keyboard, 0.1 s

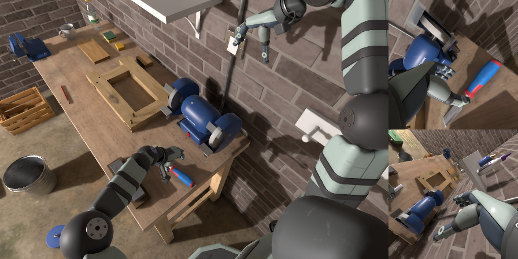R 155 318 482, 0 100 0, -65 0 76, 81, tips 13 -10 103, 18 89 104, 3 90 105, -11 90 102. L -61 767 377, 0 100 0, -68 0 -73, 64, tips 13 -1 105, 18 -78 105, 3 -77 105, -10 -78 102. Camera 856, 2 81 58, 100 -2 0

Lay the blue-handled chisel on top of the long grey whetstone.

L> f13 x2 thumb 0 -2 0 index 0 2 0 middle 0 2 0 ring 0 2 0
